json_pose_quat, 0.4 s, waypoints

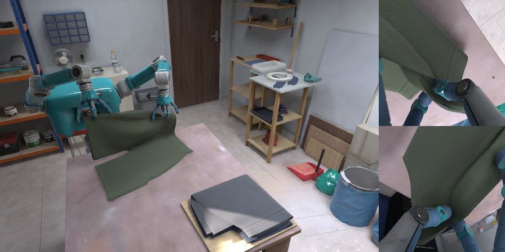R 559 65 1131, 41 7 -91, 90 15 42, 1, tips 0 5 119, 75 0 121, 0 20 121, -75 0 122. L 497 419 1035, 1 0 -100, -99 -16 -1, 0, tips 0 -5 119, 76 0 121, 0 -19 120, -76 0 121. Base. Camera 1726 112 1659, -82 30 -48, 36 93 -4
{"right": {"position": [0.559, 0.065, 1.131], "rotation": [0.138, 0.632, 0.745, 0.163], "gripper": 0.001, "thumb": [0.000, 0.005, 0.119], "index": [0.075, 0.000, 0.121], "middle": [0.000, 0.020, 0.121], "ring": [-0.075, 0.000, 0.122]}, "left": {"position": [0.497, 0.419, 1.035], "rotation": [0.000, -0.761, 0.648, -0.004], "gripper": 0.000, "thumb": [0.000, -0.005, 0.119], "index": [0.076, 0.000, 0.121], "middle": [0.000, -0.019, 0.120], "ring": [-0.076, 0.000, 0.121]}, "base": [0.000, 0.000, 0.000]}

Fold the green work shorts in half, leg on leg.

{"right": {"position": [0.546, 0.057, 1.132], "rotation": [0.139, 0.639, 0.739, 0.161], "gripper": 0.000, "thumb": [0.000, 0.028, 0.096], "index": [0.075, 0.000, 0.122], "middle": [0.000, -0.019, 0.089], "ring": [-0.076, 0.000, 0.122]}, "left": {"position": [0.489, 0.413, 1.035], "rotation": [0.000, -0.756, 0.654, -0.003], "thumb": [0.000, -0.028, 0.096], "index": [0.075, 0.000, 0.122], "middle": [0.000, 0.018, 0.092]}, "base": [0.011, -0.002, 0.029]}
